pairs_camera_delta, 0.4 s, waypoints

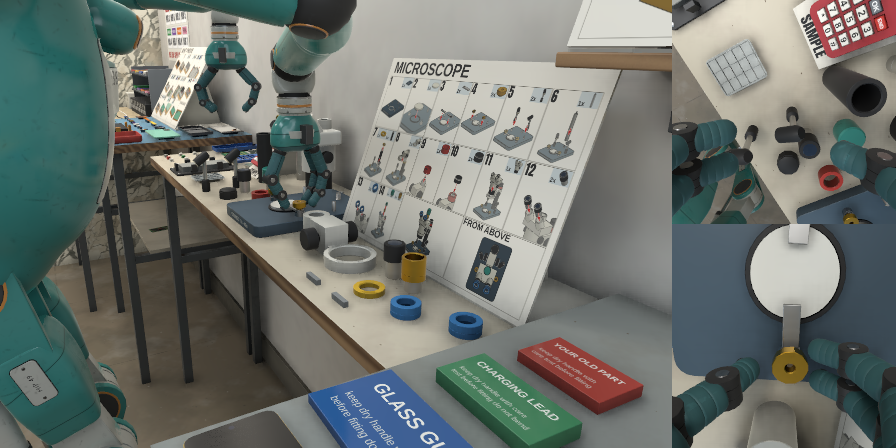R -68 -44 949, 1 95 30, 82 -18 54, 32, tips 0 -25 145, 12 24 147, -12 25 147. L -240 -257 1213, 0 95 31, 100 1 -2, 57, tips 0 38 136, 12 -37 137, -12 -37 137. Base. Camera 305, 0 -95 -31

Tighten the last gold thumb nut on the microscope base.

R: position x=+2 y=+1 z=-1 rotation rx=-0.1 ry=-21.6 rz=-6.9 grip=-7 thumb thumb_x=+0 thumb_y=+4 thumb_z=+0 index index_x=+0 index_y=-5 index_z=+0 middle middle_x=+0 middle_y=-5 middle_z=+0 | L: position x=+0 y=+0 z=+0 grip=+1 thumb thumb_x=+0 thumb_y=+0 thumb_z=-1 index index_x=+0 index_y=+0 index_z=+0 middle middle_x=+0 middle_y=+0 middle_z=+0
